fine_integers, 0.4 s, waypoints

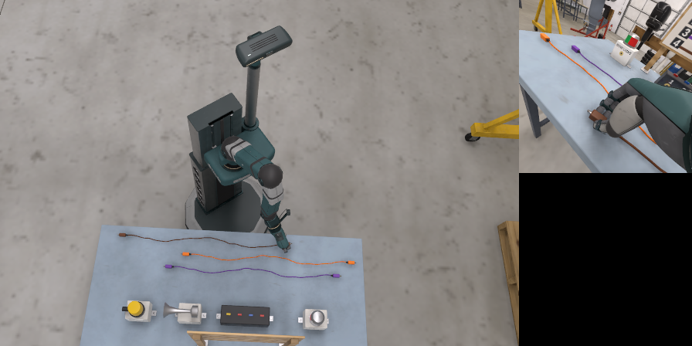R 503 24 857, 14 25 -96, 94 -33 5, 11, tips 15 30 124, 24 56 125, 6 55 125. Base. Camera 878 -536 3116, -31 27 -91, 56 83 5
50255,2432,85673,-24404,-17347,-3865,1082,1485,2965,12428,2389,5631,12510,603,5464,12486,0,0,0

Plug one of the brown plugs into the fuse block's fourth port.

50190,2364,85874,-24381,-17337,-3860,0,1704,4812,11838,2189,4666,12142,539,4660,12097,-5,0,-2
